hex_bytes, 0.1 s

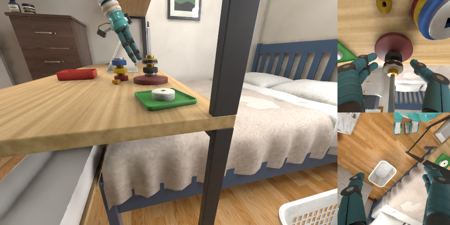R 270 -256 20, 0 100 0, -83 0 56, 126, tips 0 -75 146, 12 74 147, -12 74 147. L -121 9 569, 43 90 5, -13 1 99, 72, tips 0 45 145, 12 -44 146, -12 -43 147. Base. Head 34 23. Camera 107, 0 39 92, 100 0 0

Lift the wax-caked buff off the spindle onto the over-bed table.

80080080080080080000080080080080080080080080080078A8038568008008006C9800800800800800800800800800800800800800800
